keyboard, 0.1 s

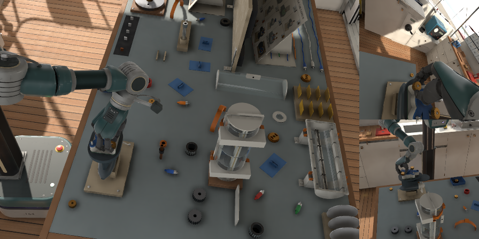R -121 929 633, -4 100 5, -57 1 -82, 16, tips 9 31 124, 25 61 125, 6 63 125, -10 41 57, -21 40 52. Camera 1163, 7 78 62, 100 -9 0

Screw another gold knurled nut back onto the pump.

> x15 thumb 1 0 -1
